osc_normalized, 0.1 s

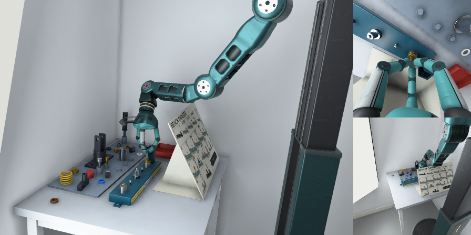R 482 -91 103, -8 2 -100, -7 -100 -1, 10, tips 0 -13 151, 11 7 152, -12 7 151. Base. Camera 184 1100 563, 15 -96 -25, -98 -17 8

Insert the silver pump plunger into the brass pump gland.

[-0.003, -0.003, 0.001, 0.005, 0.000, 0.000, 1.00, 0.000, 0.000, 0.000, 0.000, 0.000, 0.000, 0.000, 0.000, 0.000, 0.000, 0.000, 0.000]
